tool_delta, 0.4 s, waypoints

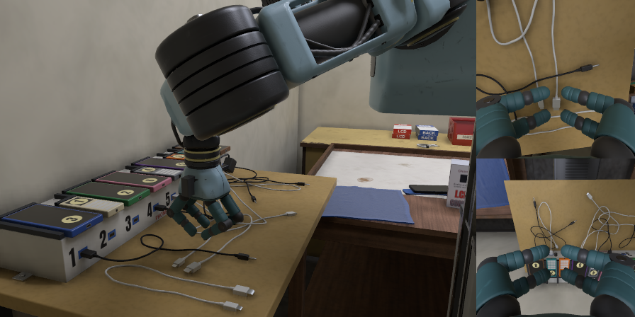R 84 74 1024, -6 100 2, -36 0 -93, 13, tips 19 -15 109, 19 14 109, -19 15 109, -19 -15 109. L -58 306 656, 1 100 2, 84 0 -55, 13, tips 19 14 109, 19 -15 109, -19 -14 109, -19 14 109. Base. Camera 1199, 0 24 97, 100 1 0

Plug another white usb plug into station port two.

R500500500500500500499t500500500i500500500m500500500r500500500 L501502548500500500500t500500500i500499500m500500500r500500500 B500500500
